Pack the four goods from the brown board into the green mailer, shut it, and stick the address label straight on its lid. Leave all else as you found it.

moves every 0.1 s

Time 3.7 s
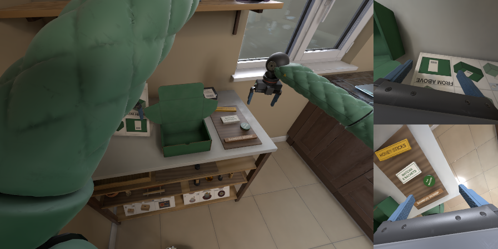C545 R600621413500600500599500486110e664589306 L430628394500600499401500514110e506486341

R499498499 L499499499
R499498499 L487499501
L469499504
L455500505e467508523
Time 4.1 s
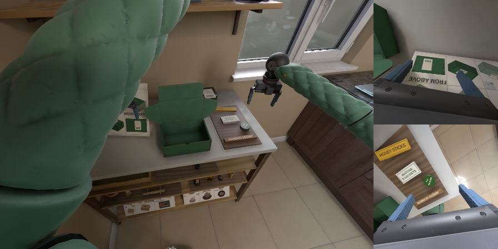C545 R600621413500600500599500486110e663589306 L422628395500600499401500514110e501487344

L453500505
L464499504
L485498500
hold
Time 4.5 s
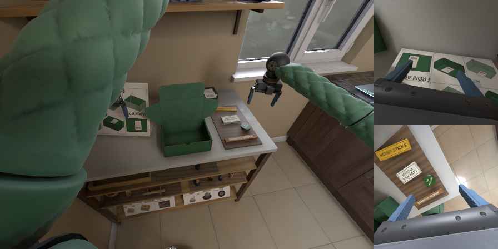C545 R601620412500600500599500486110e665588305 L411628396500600499401500514110e492487349

hold
hold
hold
hold
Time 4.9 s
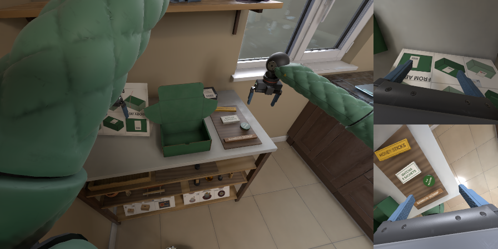C545 R600620413500600500599500486110e664589306 L411628397500600499401500514110e491487349

L496500500
L496499499
hold
hold
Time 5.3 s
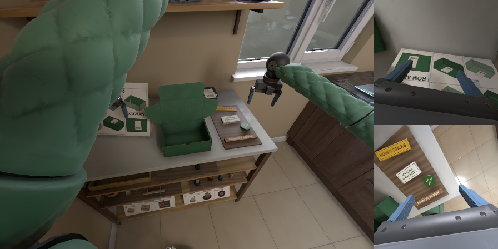C545 R601620412500600500599500486110e665589305 L410628396500600499401500514110e491487349

hold
hold
B500498501
B500494503
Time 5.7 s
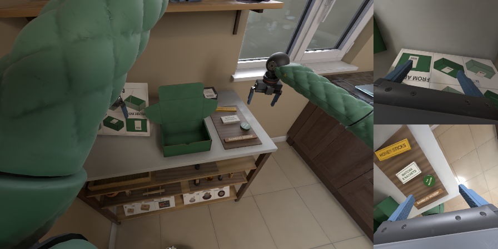C545 R601620412500600500599500486110e665589305 L410628397500600499401500514110e491487349

B500489506
B501484509
B501478513
B501472516
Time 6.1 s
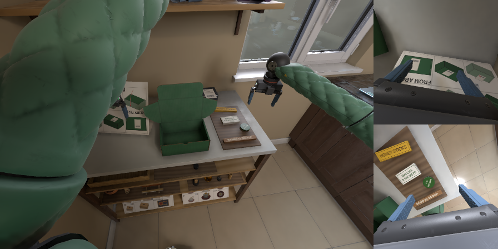C545 R601620412500600500599500486110e664589304 L411628397500600499401500514110e491487349

B501467518
B501463521
B502459523
B502456524
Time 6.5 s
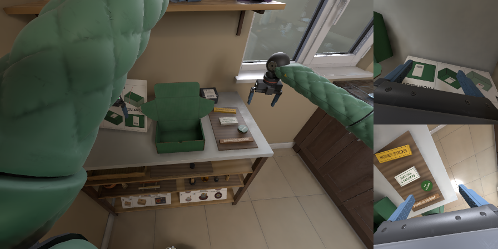C545 R601620412500600500599500486110e663589304 L411628397500600499401500514110e490487350

B502452527
B502449528
B502446530
B503446530
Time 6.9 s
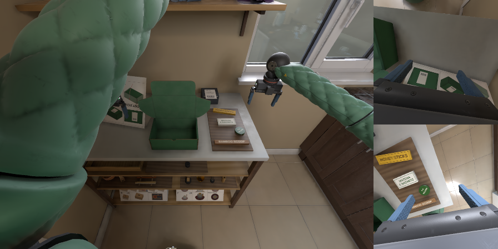C545 R601620413500600500599500486110e663589304 L411628397500600499401500514110e490487350

B503445530
B502445531
B502446531
B503446530
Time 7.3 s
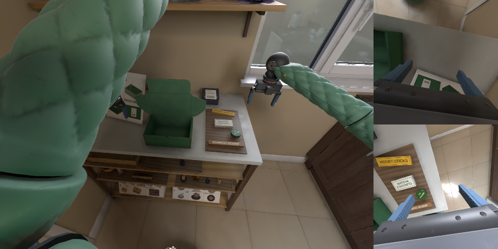C545 R600620413500600500599500486110e662589304 L410628397500600499401500514110e489487350

B503447529
B502449528
B502452527
B502456525
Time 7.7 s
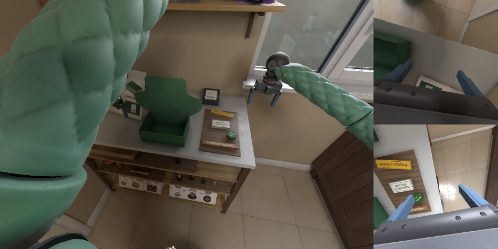C545 R600620413500600500599500486110e662589304 L410628397500600499401500514110e489487350

B502461522
B501464520
B501468518
B501473516
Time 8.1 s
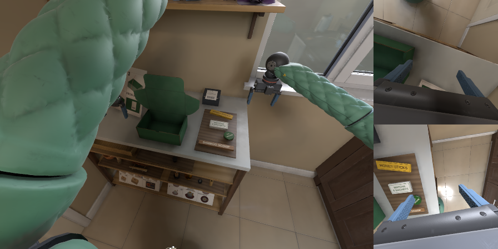C545 R600620413500600500599500486110e663589305 L410628397500600499401500514110e489487350

B501479512
B500484509
B500489506
hold
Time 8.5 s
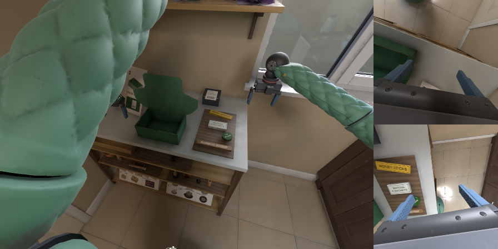C545 R600620412500600500599500486110e663589306 L410628397500600499401500514110e489487350

hold
hold
hold
hold
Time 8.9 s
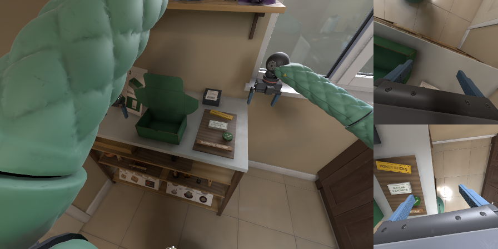C545 R600620412500600500599500486110e665589305 L410628397500600499401500514110e491487349

hold
hold
hold
hold
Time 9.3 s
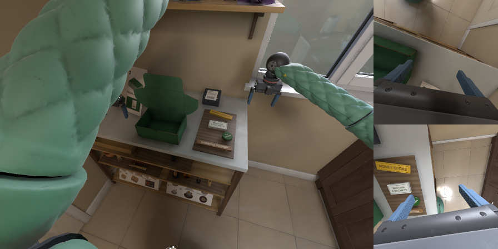C545 R600620412500600500599500486110e664589305 L410628397500600499401500514110e490487349

L488499502499505503460
L476498506499512507460
L463497511498518511460
L454495514497523515500e498525514
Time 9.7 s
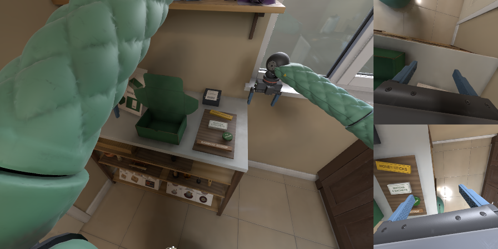C545 R600620413500600500599500486110e664589306 L398627400487599498407488534079e490491352

L450493518496525516460e496525514
L450490519496525516464e496525514
R499498498 L451489519495525516500e496526514
L453486520494525516500e495525513
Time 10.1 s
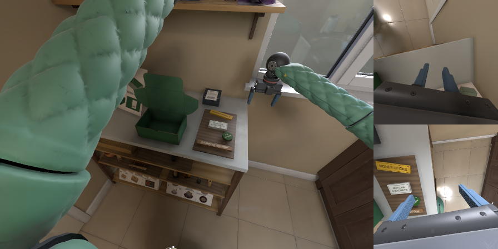C545 R601620412500600500599500486110e665588305 L378623409464593500431473567034e487497356

L455485522494526517500e495526513
L456484523494525517500e494523512
L459484523493524516500e492522512
L461482525492525516500e492521511
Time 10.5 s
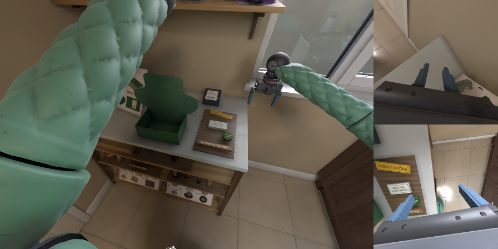C545 R601620412500600500599500486110e665589305 L360616419444583508468470590034e482502360

L465481526491525516500e492521511
R499498499 L466480527491525517500e491520510
L470480527491524517500e490519510
L473480528490524516500e490517509
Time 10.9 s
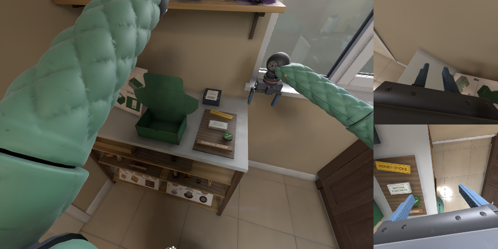C545 R601620412500600500599500486110e665589305 L346608432431569520509482598034e477504362

L477479529490524516500
L479480529490524517500
L483481529489523516500
L486482529489522516500
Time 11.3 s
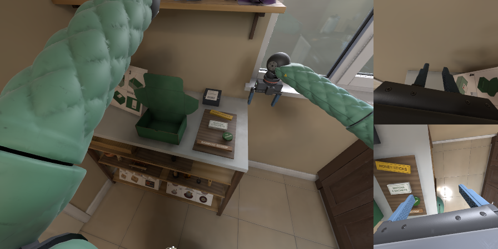C545 R601620412500600500599500486110e665589305 L338600445425557534545505589034e471505364

L490482529489522517500
L493483530489523517500
L496484530488523517500
L499485529488522516500
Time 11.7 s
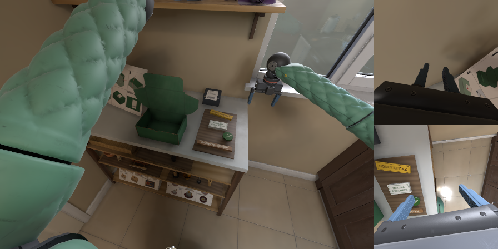C545 R601620412500600500599500486110e665588305 L336593458427545550567534566034e467506365

L502486528488522516500
L505487528489522517500
L508490527489522517500
L511492526488522517500
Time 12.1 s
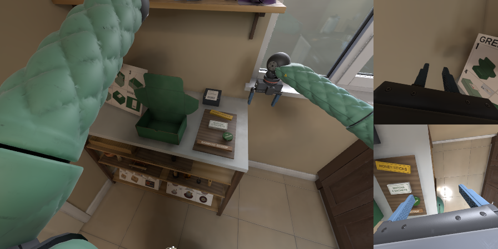C545 R601620412500600500599500486110e665589305 L340589471435539566571562534034e464507366

L513493526488522517500
L515495524488522517500
L517496523488522517500
L519498521489522517500
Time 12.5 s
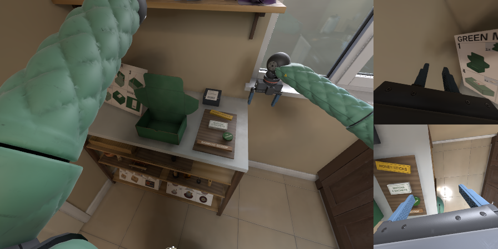C545 R601620412500600500599500486110e665588305 L347587482450537578557582498034e462508367

L521500520489522516500
L522502518488522516500
L523504516488522517500
L522506513489521516500
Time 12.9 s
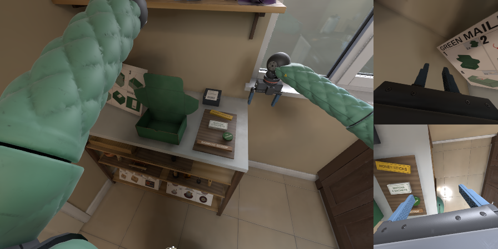C545 R601620412500600500599500486110e665588305 L357589490466541585529590467034e462511368

L519505510491518513500
L513503506494513509500
L506502502497507504500
hold
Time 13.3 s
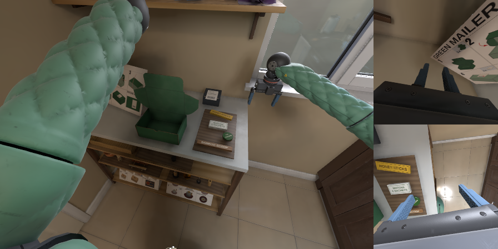C545 R601620412500600500599500486110e665588304 L362591493476545586512589457034e462514368

L499499498500500500500
hold
hold
Le502522506
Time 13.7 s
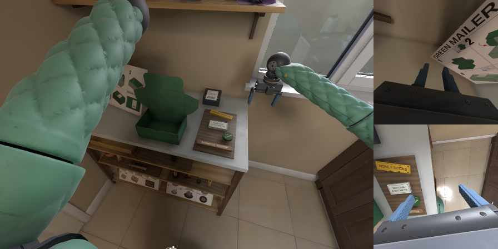C545 R601620412500600500599500486110e665588305 L362590493475545586512589457034e463514368

Le511537508
Le514544508
Le512545507
Le510546506
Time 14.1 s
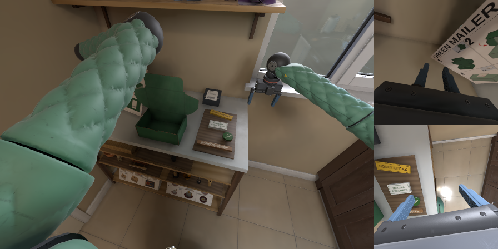C545 R601621412500600500599500486110e665589304 L362591493475545586512589456034e470528370

Le508548505
Le505547504
Le502546503
Re493504507 Le501548502
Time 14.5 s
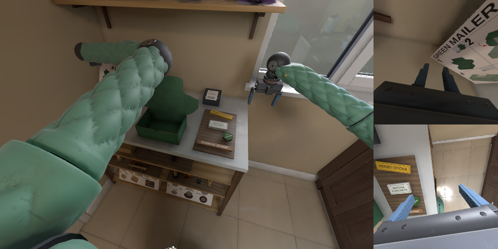C545 R601620412500600500599500486110e665588305 L362590493475545586513589456034e476544371

Le498548501
Le495548500
Le494548498
L498499499e490546498
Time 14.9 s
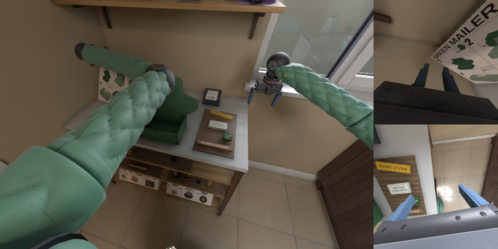C545 R601620412500600500599500486110e665589305 L362591493475545586513589456034e477564370

Le488544497
Le485546496
Le483545495
Le481543494
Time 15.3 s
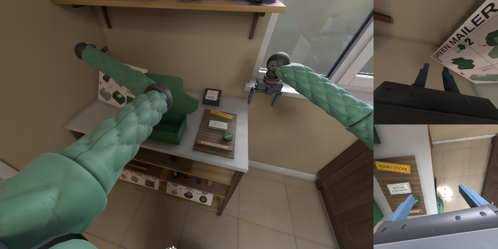C545 R601620412500600500599500486110e665589305 L362590493475545586513589456034e474582368

Le479541493
Le476540492
Le473539491
Le472536491
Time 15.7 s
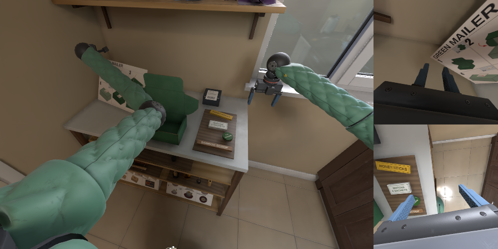C545 R601620412500600500599500486110e665589305 L362591493475545586513589456034e466599364

Le469535490
Le468532490
Le466529490
Le469524490
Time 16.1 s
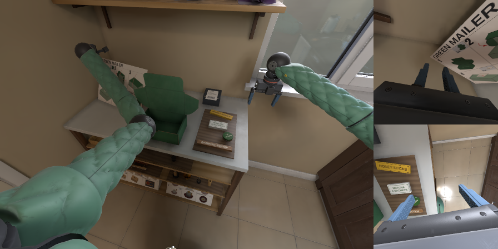C545 R601620412500600500599500486110e665589305 L362591493475545585512589456034e454613359

hold
L499498499
hold
hold
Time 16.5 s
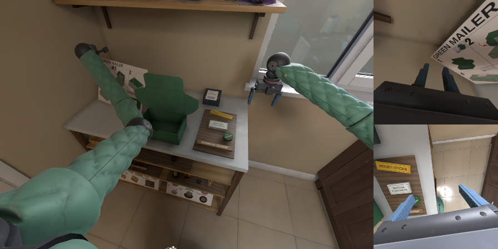C545 R601620412500600500599500486110e665589305 L362591493475545586512589457034e450617358

hold
Le491502499
Le479511495
Le469516491
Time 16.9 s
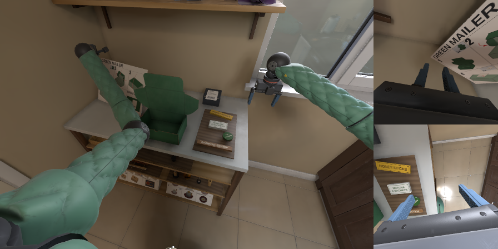C545 R601620412500600500599500486110e665589305 L362591493475545586512589457034e447619357

Le465516490
Le463515489
Le463513489
Le462510489
